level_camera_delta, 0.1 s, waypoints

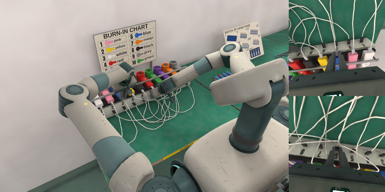R 17 802 1011, -34 73 59, -87 0 -49, 16. L -168 727 911, -19 92 35, -87 0 -49, 12. Base. Camera 1657, -3 62 78, 100 5 0

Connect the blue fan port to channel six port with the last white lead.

R500500500500500500513 L500500499499500500513 B500500500
